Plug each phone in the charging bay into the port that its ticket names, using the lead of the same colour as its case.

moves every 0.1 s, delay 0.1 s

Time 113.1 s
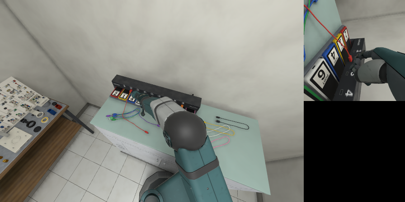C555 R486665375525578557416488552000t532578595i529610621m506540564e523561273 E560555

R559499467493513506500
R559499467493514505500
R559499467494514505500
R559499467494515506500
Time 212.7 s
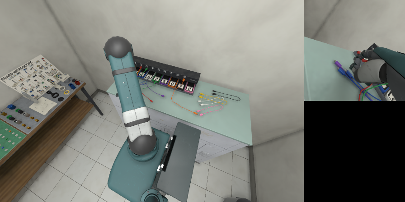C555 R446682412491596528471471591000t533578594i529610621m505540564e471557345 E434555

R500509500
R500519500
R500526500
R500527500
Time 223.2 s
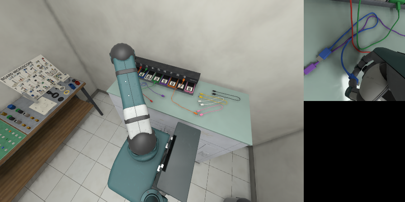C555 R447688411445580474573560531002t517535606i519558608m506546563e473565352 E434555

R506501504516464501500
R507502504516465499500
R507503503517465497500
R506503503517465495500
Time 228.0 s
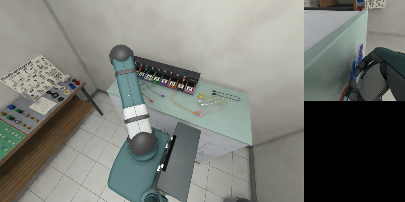C555 R457690418536565566412500548001t517534607i519557609m506543567e470566352 E434555

R500481500t502510494m500500497
R501488500i499490494m500500497
Rm500501498
hold
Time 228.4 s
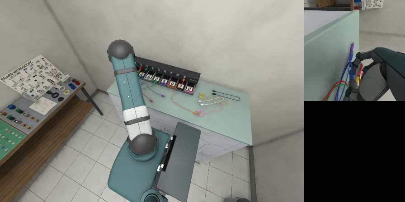C555 R457684418536565566412500548001t517534607i523556608m506543563e471561349 E434555

hold
hold
hold
hold
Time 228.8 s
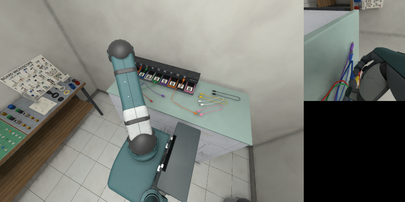C555 R457684418536565566412500548001t517534606i520556609m506544563e471561349 E434555

hold
R500498501501500500500
R500487504505498498500
R501474509510496495500
R502461513515495493500
R502452515518495492500
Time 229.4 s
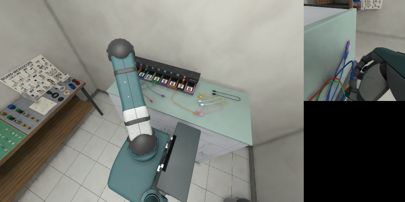C555 R457676421536557574410500545001t517534606i520556608m506544563e473558346 E434555

R502447514520495491500
R502447510520496491500t502512494i501488493m500501500
R501446506520497492500t503514492i502486491
R501445503520497492500t503516491i502484490
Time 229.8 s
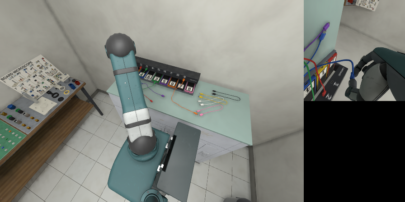C555 R458653427536529588408499538001t517534606i521556608m506545563e475550339 E434555

R501445501520498492500t503518489i502483488
R501446501519499492500t503521488i504481487
R501446502519500492500t503522487i505480486
R501445502520501492500
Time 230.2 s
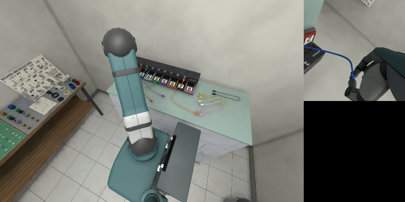C555 R458628428536499593407500536002t518534607i519556608m506545563e477544331 E434555

R501447501520501493500
R500449501518502493500
R500455502515502494500
R500461501512502496500t503520487i504481486
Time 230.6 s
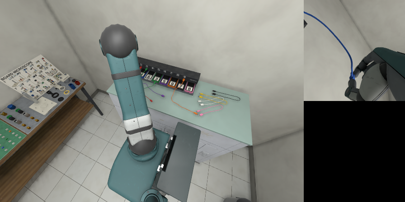C555 R458605428536471589407500538002t518534607i518556609m506545563e479540325 E434555

R500468501508501497500t503521487
R500474500506501498500t502517490i503484489m500500499
R500476500505501498500t501513493i502487492
R500478500504501498500t501511494i501490493
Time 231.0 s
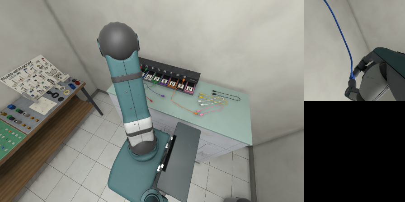C555 R458591428536459584408500540002t517534607i519556609m506545562e480537320 E434555

R500478500504501499500
R500479500503501499500
R500478500503501498500
R500478500503501498500
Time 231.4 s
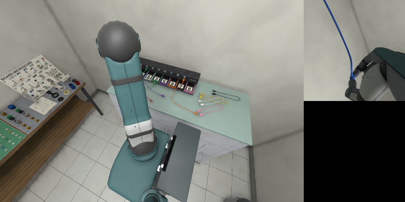C555 R458582428536454581409500541002t517534607i518557609m506545562e481535316 E434555

R500478500503501499500
R500479500503501499500
R500478500503501499500
R500479500503501499500
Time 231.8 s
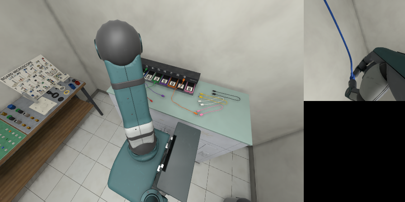C555 R458572428536450579409500542002t517534607i518557609m506545562e483533311 E434555

R500483499503501499500
R500488499
R499493500
hold
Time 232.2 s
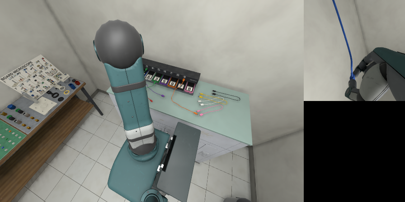C555 R458566428536447577410500543002t517534607i518557609m506545562e483532309 E434555

hold
R500500500
hold
hold
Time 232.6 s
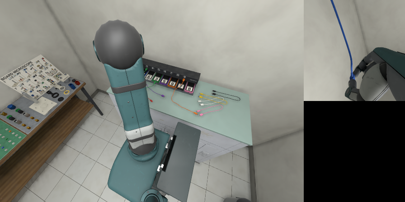C555 R458565428536447577410500543002t517534607i518557609m506545562e483532308 E434555

hold
hold
hold
hold
